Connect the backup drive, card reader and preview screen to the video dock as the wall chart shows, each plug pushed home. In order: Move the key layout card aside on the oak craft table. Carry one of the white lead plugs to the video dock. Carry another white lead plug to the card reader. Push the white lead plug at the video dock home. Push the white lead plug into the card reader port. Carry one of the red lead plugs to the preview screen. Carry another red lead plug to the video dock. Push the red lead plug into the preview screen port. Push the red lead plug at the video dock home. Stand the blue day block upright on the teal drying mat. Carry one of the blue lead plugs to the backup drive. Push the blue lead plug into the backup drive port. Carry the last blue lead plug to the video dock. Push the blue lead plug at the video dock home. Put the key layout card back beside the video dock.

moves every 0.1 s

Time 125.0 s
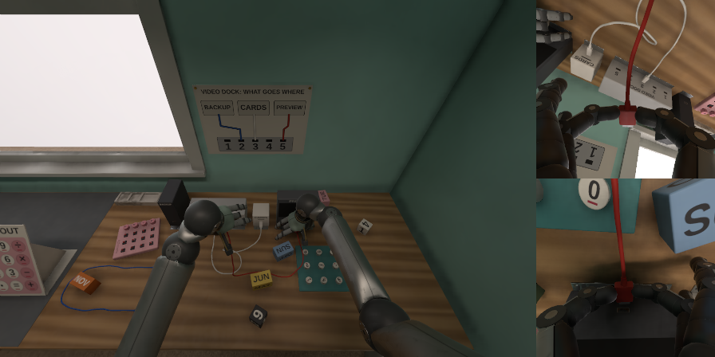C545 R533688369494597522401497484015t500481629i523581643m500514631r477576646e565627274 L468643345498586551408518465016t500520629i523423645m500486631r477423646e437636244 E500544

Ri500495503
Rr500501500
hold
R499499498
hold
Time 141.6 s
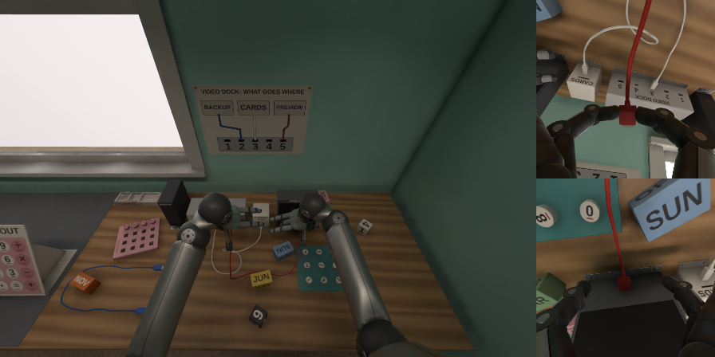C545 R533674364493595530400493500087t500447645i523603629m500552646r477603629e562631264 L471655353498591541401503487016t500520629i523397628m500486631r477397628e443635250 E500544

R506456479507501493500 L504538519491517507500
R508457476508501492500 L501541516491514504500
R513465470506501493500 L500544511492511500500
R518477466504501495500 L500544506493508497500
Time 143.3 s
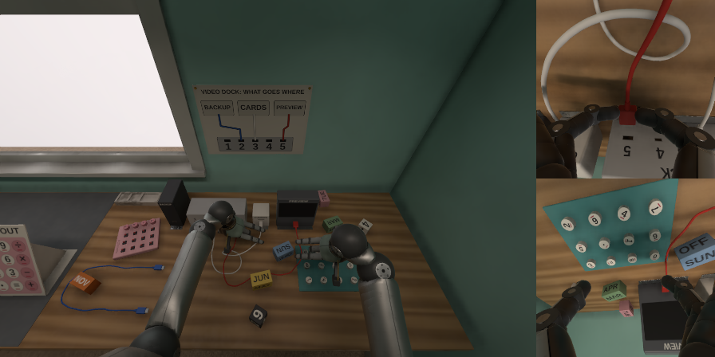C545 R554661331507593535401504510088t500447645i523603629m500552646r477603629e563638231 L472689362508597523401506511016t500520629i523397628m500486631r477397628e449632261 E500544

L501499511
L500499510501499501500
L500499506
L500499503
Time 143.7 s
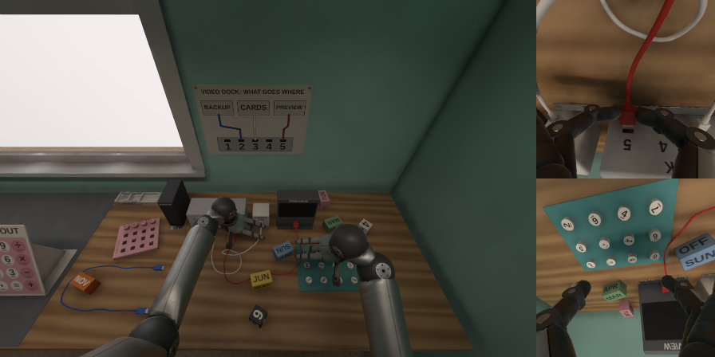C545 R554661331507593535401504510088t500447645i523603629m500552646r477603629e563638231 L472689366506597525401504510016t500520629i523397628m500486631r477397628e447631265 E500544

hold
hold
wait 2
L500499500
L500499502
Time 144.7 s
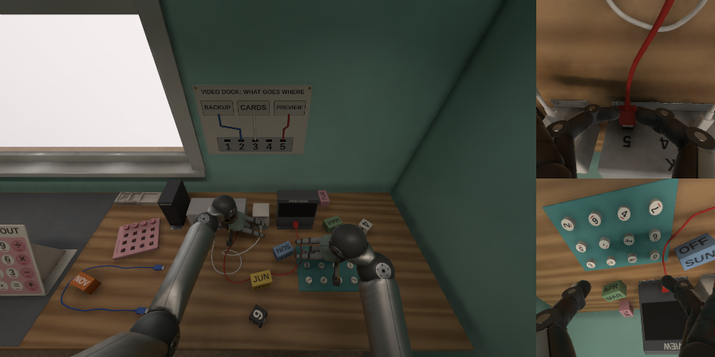C545 R554661331507593535401504510088t500447645i523603629m500552646r477603629e563638231 L472689368506597525401504510016t500520629i523397628m500486631r477397628e447630267 E500544

L501499503
L500499503
L500499504
L501499505
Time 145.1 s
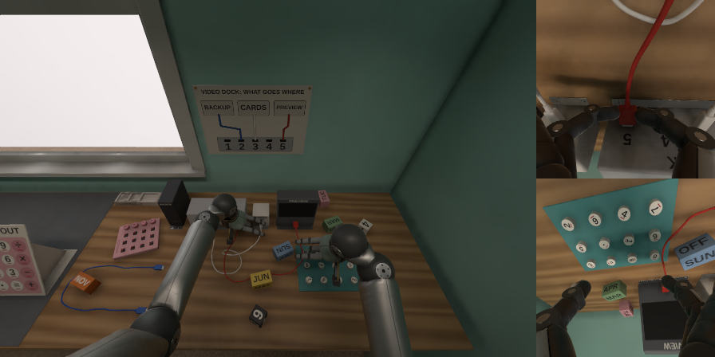C545 R554661331507593535401504510088t500447645i523603629m500552646r477603629e563638231 L472689370506597525401504510016t500520629i523397628m500486631r477397628e447629269 E500544

L501498505
L502498505
L501498505
L501498505
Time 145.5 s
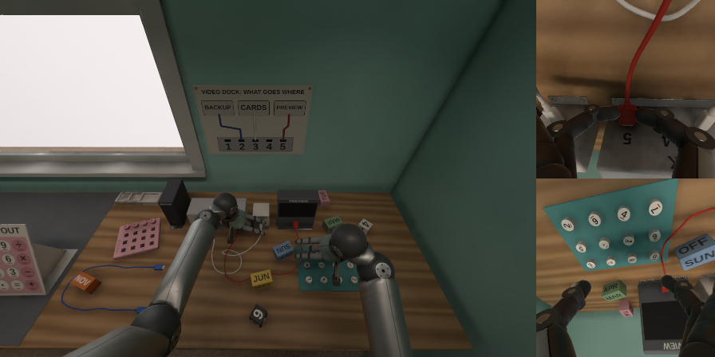C545 R554661332507593535401504510088t500447645i523603629m500552646r477603629e563638231 L472689371506597525401504509016t500519629i523396628m500486631r477397628e448629270 E500544

L501498505
L501498505
L501498505
L502498505
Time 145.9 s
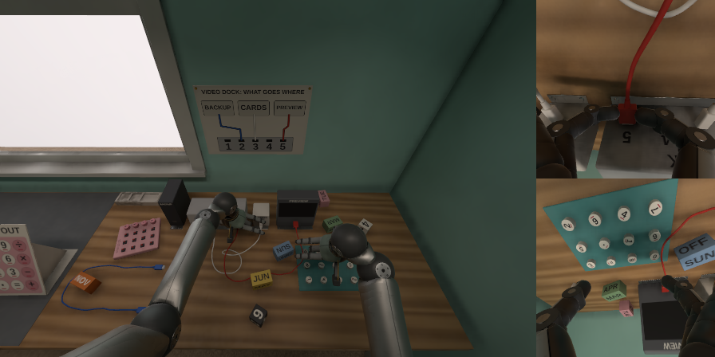C545 R554661332507593535401504510088t500447645i523603629m500552646r477603629e563638232 L472689372506597525401504509016t500519628i523396628m500486631r477397628e447628271 E500544

hold
hold
L501499501t500499501i500501501m500497500r500501501
L500499500t500503501m500493499
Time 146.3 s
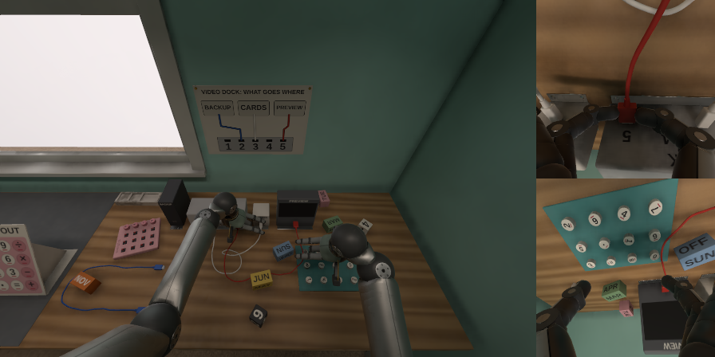C545 R554661332507593535401504510088t500447645i523603629m500552646r477603629e563638231 L472689371506597525401504509016t500519628i523396628m500485631r477397628e448628271 E500544

L500500500500500500500t500504501m500491499
L500500499t500504501m500492499
Lt500504500m500497500
Lt500501500i500501501m500501500
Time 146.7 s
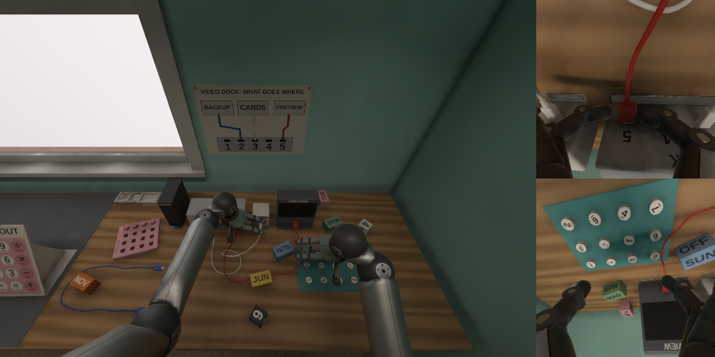C545 R554661331507593535401504510088t500447645i523603629m500552646r477603629e563638231 L472689371506597525401504509029t500523629i523397629m500477630r477398629e447628270 E500544

L499499496500499498500
L499500494500497496500t500499500
L500500493500497494500
L500500493500496493500
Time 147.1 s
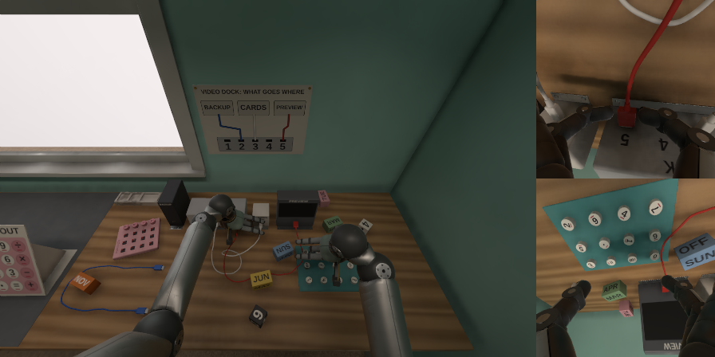C545 R554661331507593535401504510088t500447645i523603629m500552646r477603629e563638231 L472689369512596525401511505026t500523629i523398629m500479630r477398629e449630267 E500544

L500500493500496493500
L499500493500496493500
L499501493500497493500
L500500494500498495500
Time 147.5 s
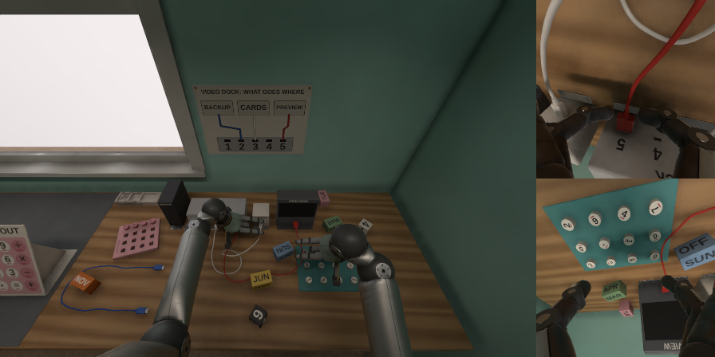C545 R554661331507593535401504510088t500447645i523603629m500552646r477603629e563638231 L472689366521594526402521500026t500523629i523398629m500479630r477398629e453631263 E500544

hold
L500499498500499499500
hold
hold
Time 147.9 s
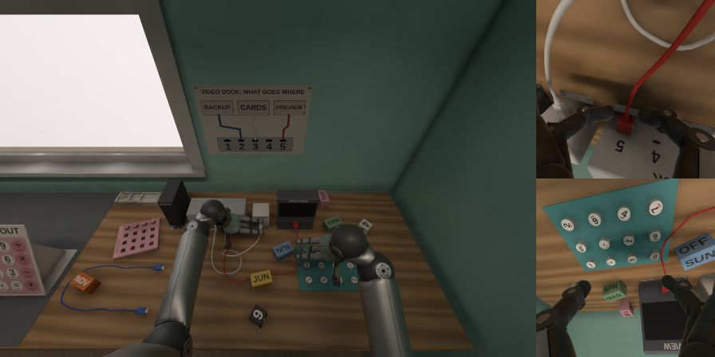C545 R554661331507593535401504510088t500447645i523603629m500552646r477603629e563638231 L472689366522594526403523499026t500523629i523398629m500479630r477398629e455631262 E500544

L500500499501500500500t500499500m500501500
L500500499502500500500t500496500m500505500
Lt500492500m500508500
Lt500495500m500504500
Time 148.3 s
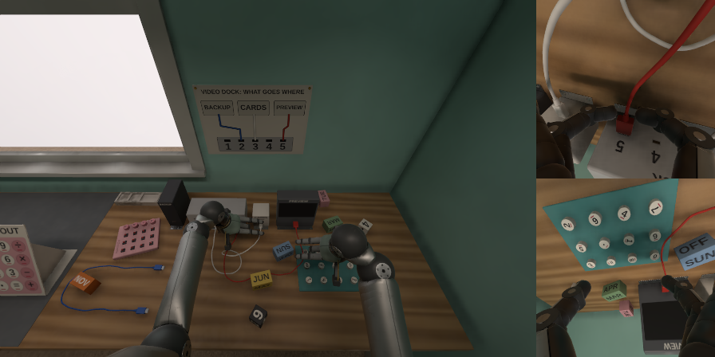C545 R554661331507593535401504510088t500447645i523603629m500552646r477603629e563638231 L472690366522594528403523499020t500520629i523398629m500483630r477398629e454632262 E500544

Lt500496498i500502502m500506497r500501502
Lt500502500i500499500m500501500r500500501
L500499501t500499500m500504501
L500499502t500497501
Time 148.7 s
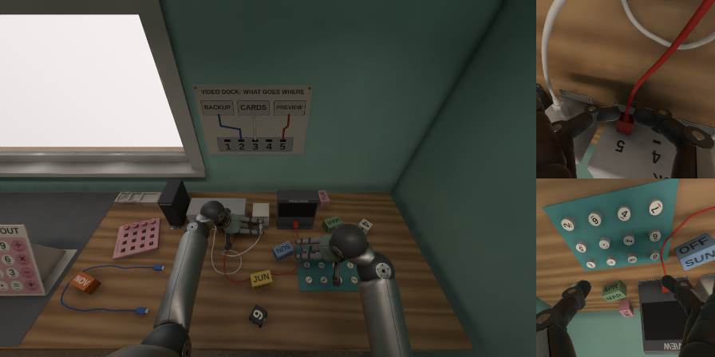C545 R554661331507593535401504510088t500447645i523603629m500552646r477603629e563638231 L472690366522594528403523499013t500518629i523398630m500487630r477398630e454632262 E500544

L500499502t500495500
L500498501499500500500t500497500m500501500r500499499
L500498501t500494496i500501501m500510494r500501500
L500498502499500500500t500493496i500505504m500512493r500504503
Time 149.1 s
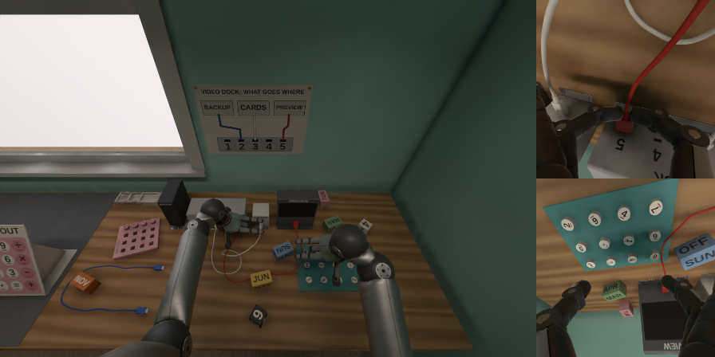C545 R554661331507593535401504510088t500447645i523603629m500552646r477603629e563638231 L472689367522594527403523499004t500513628i523399631m500492629r477401632e454631263 E500544

L500498504t500496497i500508507m500509495r500507506
L500498505t500496498m500506497r500506505
Li500506505m500506498r500504503
Lt500497499i500507505m500505498r500504502
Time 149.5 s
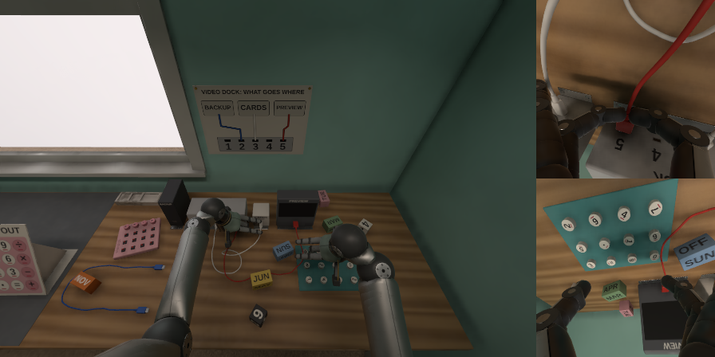C545 R554661332507593535401504510088t500447645i523603629m500552646r477603629e563638231 L472690368522594526403523499002t500513627i523407637m500493628r477409638e454631265 E500544

L501498505i500505503m500504499
L502497505t500498500i500503502m500503500
L502497506t500499500i500498498m500502500r500496498
Li500494496m500501500r500493495
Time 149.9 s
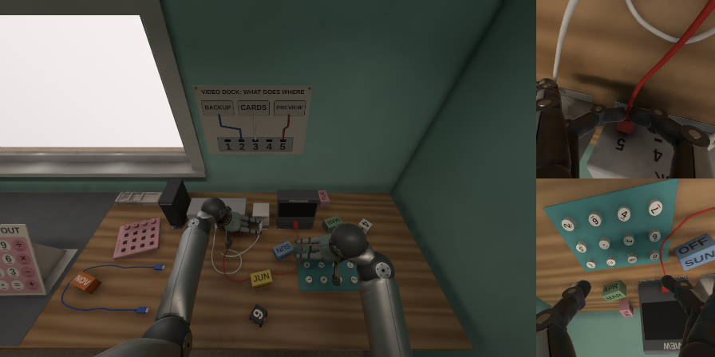C545 R554661332507593535401504510088t500447645i523603629m500552646r477603629e563638232 L472690368522594526403523499002t500513628i523413641m500493629r477413641e454631265 E500544

L501497508t500499500i500492494r500491494
L501497509i500491494m500500501r500493495
L501497509t500499501i500493494r500496497
L501496510i500493494m500500501r500495496
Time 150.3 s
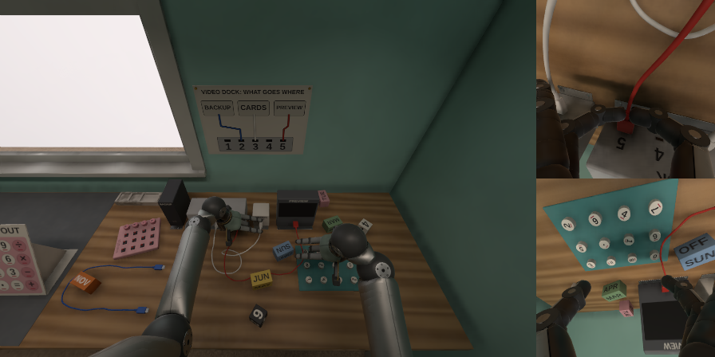C545 R554661332507593535401504510088t500447645i523603629m500552646r477603629e563638232 L472690369521594526403523498003t500513628i523407637m500493629r477405636e454630267 E500544

Lt500500501i500493495
Lm500499501r500495495
L500496508i500494495
L500497504r500497497
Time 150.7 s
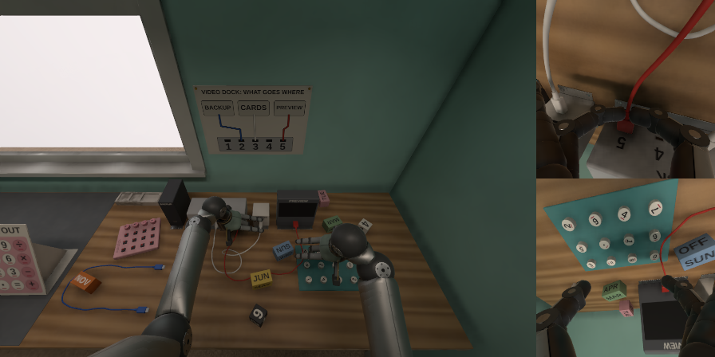C545 R554661332507593535401504510088t500447645i523603629m500552646r477603629e563638232 L472690369521594526403523498003t500513628i523401632m500492630r477404635e454630267 E500544

L500497501
L499498497
L499499495r500495496
L499500493
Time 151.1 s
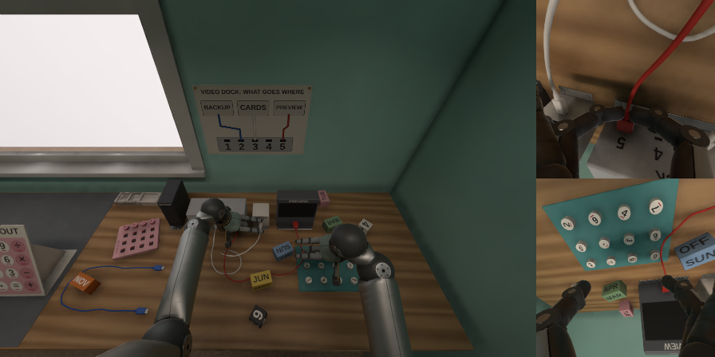C545 R554661331507593535401504510088t500447645i523603629m500552646r477603629e563638231 L472689367522594527403523499004t500513629i523400631m500491630r477403634e454631264 E500544

Lr500495496
hold
Lt500499500i500497498m500498500r500497497
Lm500497500r500498498
R501499499 Lt500501500m500496500
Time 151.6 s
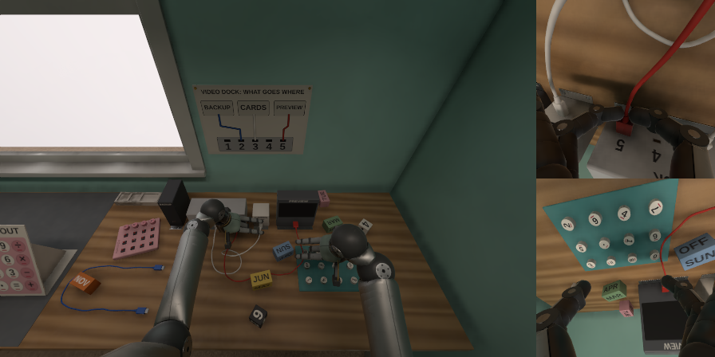C545 R554661331507593535401504510088t500447645i523603629m500552646r477603629e563638231 L472689366522594526403523499005t500513629i523398630m500491630r477399631e454631263 E500544

R506499498499500499500 Lt500504500m500494500r500497498
R514500497499499498500 Lt500508500m500492500
R525500496499499496500 Lt500510500i500498498m500490500r500498498
R535500494498499495500 L500497499t500509500
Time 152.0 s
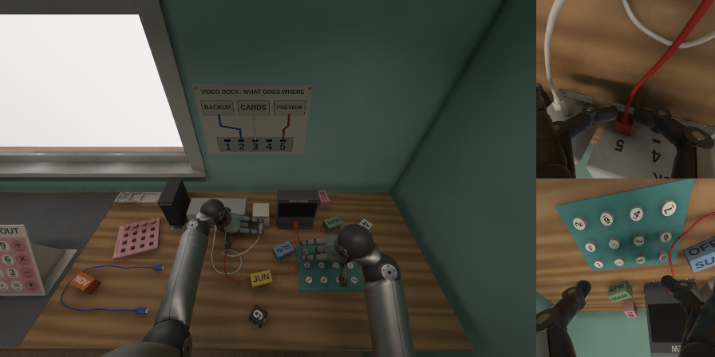C545 R561661331510594534401507509088t500447645i523603629m500552646r477603629e563638230 L472689366522594526403523499018t500518629i523399631m500482630r477397629e454631263 E500544

R545500493497499494500 L500493497
R550500492497499493500 L500488496
R552500492497498493500 L499480495501500501500
R553500491497498492500 L499471494502501503500
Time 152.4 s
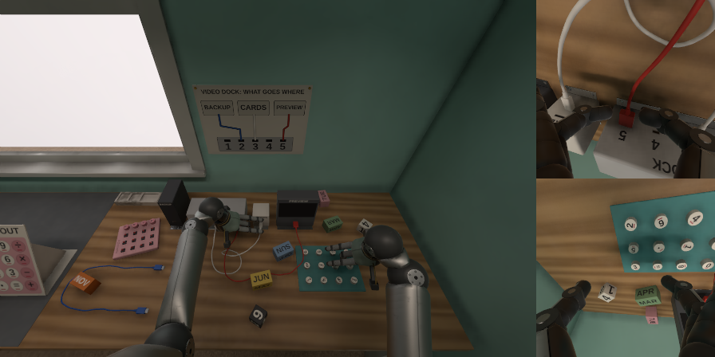C545 R582661328518594530402517506088t500447645i523603629m500552646r477603629e563638230 L472684365521594527403522499028t500524628i523399631m500478631r477397629e456632262 E500544

R548500492498499493500 L500462495504503507500
R541500493498499494500 L499455496506505510500
R528500495498499496500 L496452496507506513500
R518499497499499497500 L494453495508508516500
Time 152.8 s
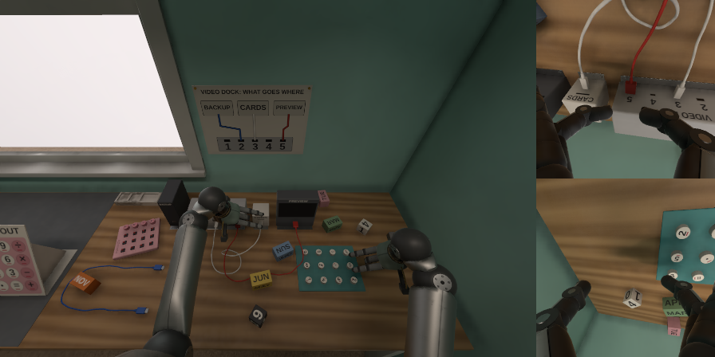C545 R600662325524593527403525503088t500447645i523603629m500552646r477603629e566638230 L471666364509594534401507507029t500524629i523399631m500478631r477397629e454632260 E500544

R508498499500500498500 L488459490508512517500
L482468482506516516500
L476477473505520516500e494507479
L472485467503522516500e499508471
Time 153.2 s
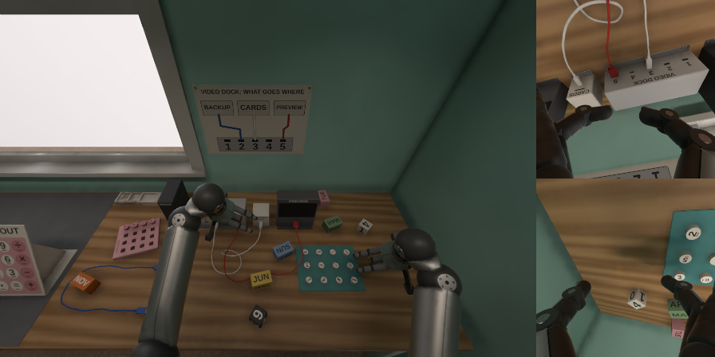C545 R602662325526593527404526503088t500447645i523603629m500552646r477603629e568638230 L464651357496590543406481530029t500524629i523399631m500478631r477397629e449634255 E500544

L471489467502522515500
R500499499 L475492472501519512500
L482495480500513509500
L489496487500508506500
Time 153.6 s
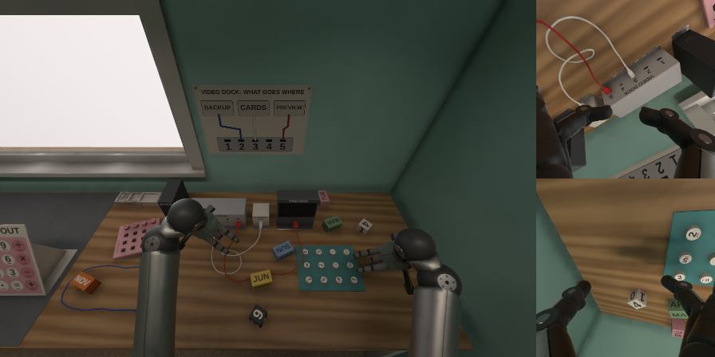C545 R602662325526593527404526503088t500447645i523603629m500552646r477603629e568638231 L453647345492588546423465554029t500524629i523399631m500478631r477397629e453637244 E500544

hold
L498499498
L499499499500500500500
hold
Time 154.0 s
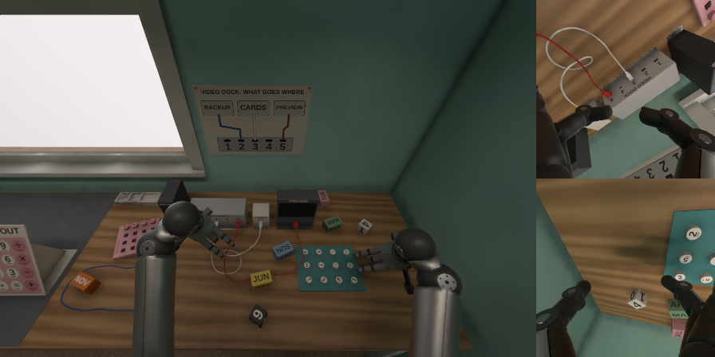C545 R602662325526593527404526503088t500447645i523603629m500552646r477603629e568638231 L452647343491588547426463557029t500524629i523399631m500478631r477397629e454637242 E500544

hold
L500500499
B500506502
B500516504
B500526507
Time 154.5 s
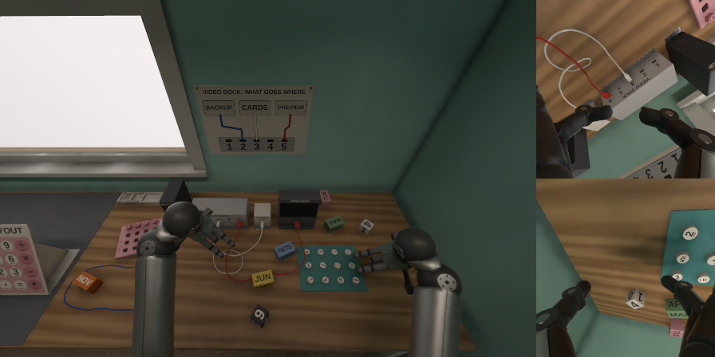C545 R602662325526593527403526503088t500447645i523603629m500552646r477603629e566638231 L451646343491588547426463557029t500524629i523399631m500478631r477397629e452637242 E500544

B499536510
B499546513
B499554515
B498559517
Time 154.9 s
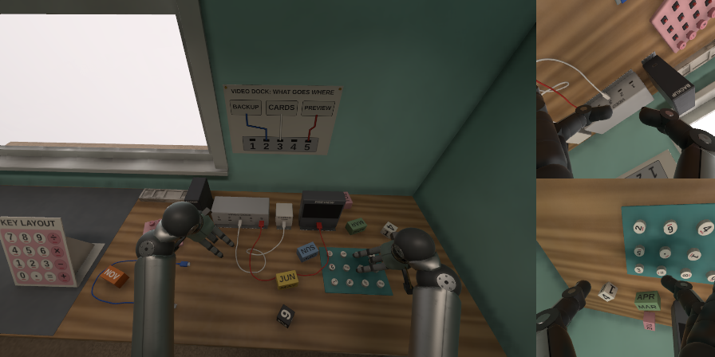C545 R602662325526593527404526503088t500447645i523603629m500552646r477603629e564638231 L451647343491588546426463556029t500524629i523399631m500478631r477397629e450637242 E500544

L500499499 B498564519
B498566519
B498566519
B498564518
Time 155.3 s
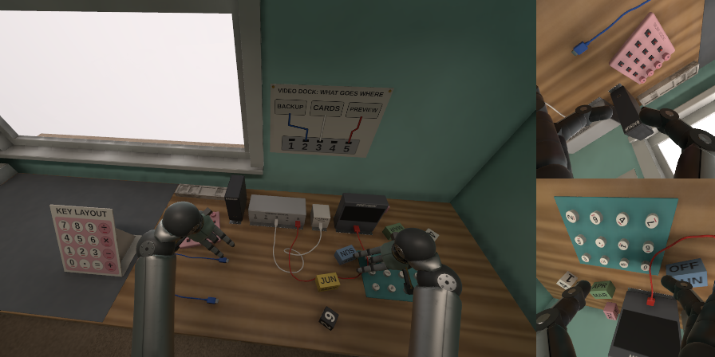C545 R602662325526593527404526503088t500447645i523603629m500552646r477603629e568638230 L452647343491588546426463557029t500524629i523399631m500478631r477397629e454637242 E500544

B498561517
B499556516
B499551515
B499542512
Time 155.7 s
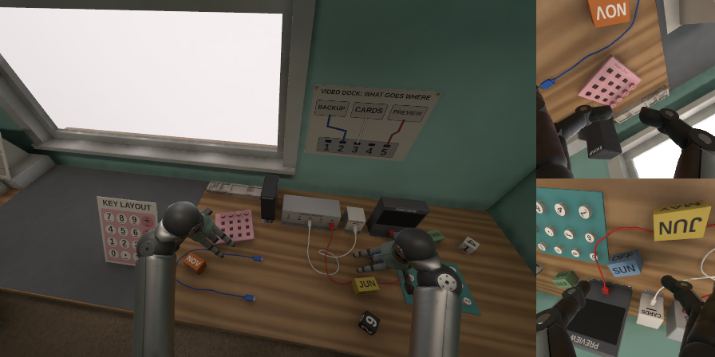C545 R603661325526593527404527503088t500447645i523603629m500552646r477603629e569638231 L452647343492588547426463557029t500524629i523399631m500478631r477397629e455637242 E500544

B499534510
B500522507
B500511503
hold
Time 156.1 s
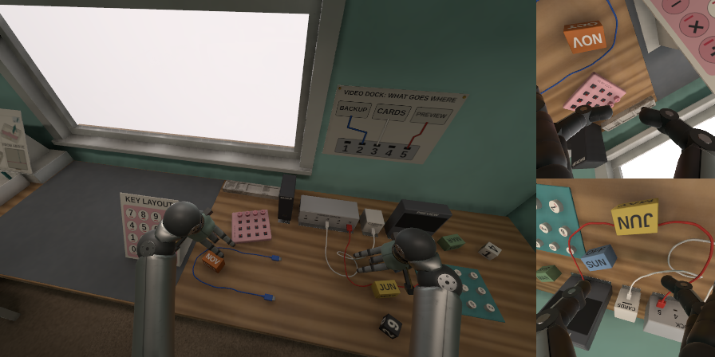C545 R603661325527592527404527503088t500447645i523603629m500552646r477603629e570638231 L453647343492588547426463557029t500524629i523399631m500478631r477397629e456637243 E500544

hold
hold
hold
hold
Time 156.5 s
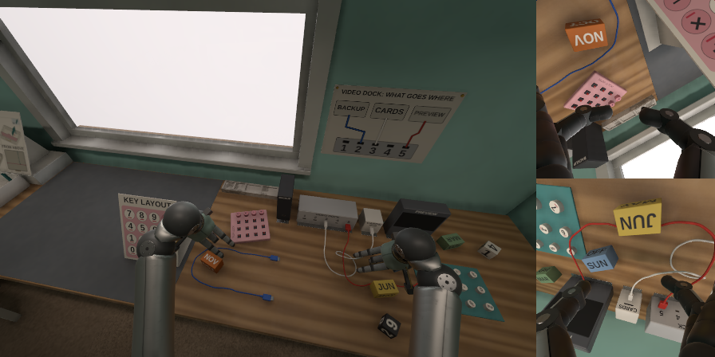C545 R602662325526593527404526503088t500447645i523603629m500552646r477603629e567638231 L452647343491588547426463557029t500524629i523399631m500478631r477397629e453637242 E500544

hold
hold
hold
R505502502498499501500
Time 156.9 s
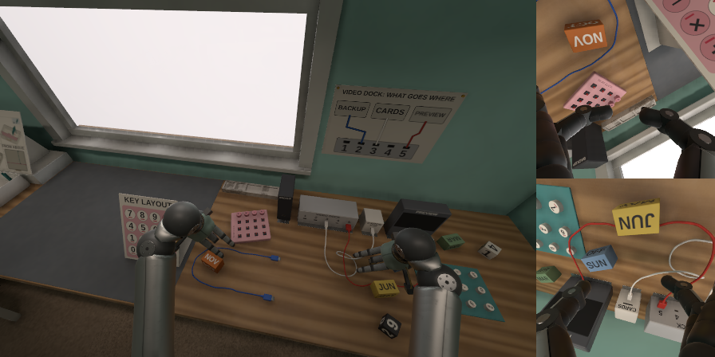C545 R602662325526593527404526503088t500447645i523603629m500552646r477603629e568638231 L452647343491588546426463557029t500524629i523399631m500478631r477397629e454637242 E500544

R511504505495497502500
R519508509491495505500
R526512513487494507500
R533516518484491509500
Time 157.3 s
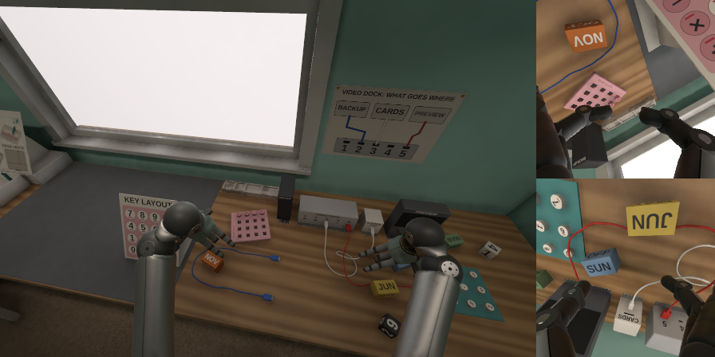C545 R610666330517597516402519493088t500447645i523603629m500552646r477603629e564637246 L452647344491588547426463557029t500524629i523399631m500478631r477397629e454637243 E500544

R538518520482490510500
R536516518484490510500
R529512514488492509500
R520508510491494507500
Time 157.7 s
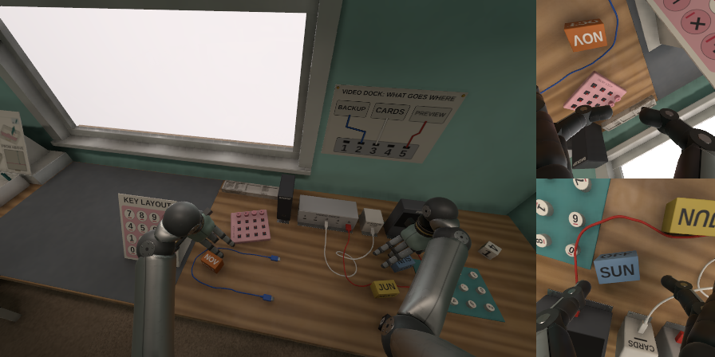C545 R623673336503600496403502477088t500447645i523603629m500552646r477603629e577629268 L452647343491588546426463557029t500524629i523399631m500478631r477397629e453637242 E500544

R512504505494496504500
R505501502
hold
hold
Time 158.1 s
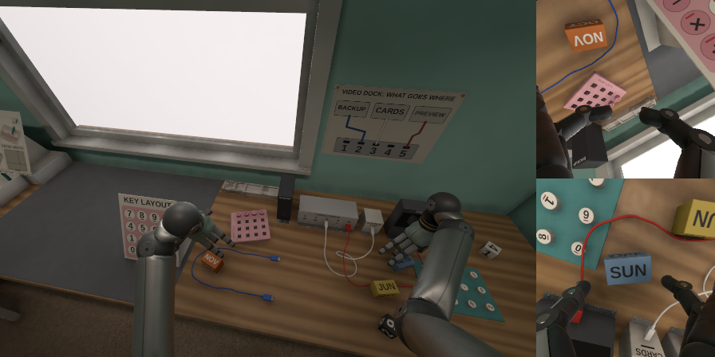C545 R628675339497599488404494473088t500447645i523603629m500552646r477603629e582625273 L452647343491588547426463557029t500524629i523399631m500478631r477397629e454637242 E500544

hold
hold
hold
R498503500498500499500
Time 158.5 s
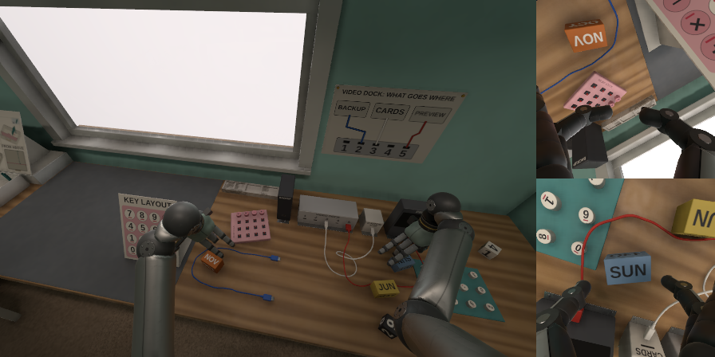C545 R628675339498599488404495473088t500447645i523603629m500552646r477603629e582625273 L452647343491588546426463557029t500524629i523399631m500478631r477397629e454637242 E500544

R497507500495500499500
R496512501492500498500
R496516502490500497500
R496518502490500497500
